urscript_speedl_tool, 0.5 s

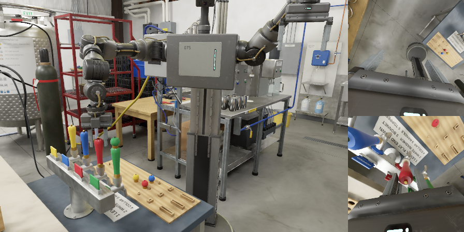R -293 358 893, 0 100 0, 99 0 17, 43. L 392 -16 773, 0 100 0, -95 0 31, 110. Base. Camera 655, 0 26 97, 100 -1 0

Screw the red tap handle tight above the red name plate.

speedl(in_tool([-0.001, 0.000, -0.001, 0.00, 0.01, -2.24]), a=5) # right
rq_move(156) # right
speedl(in_tool([0.000, 0.000, 0.000, 0.00, 0.00, 0.00]), a=5) # left
rq_move(0) # left
set_base([0.000, 0.000, 0.000])
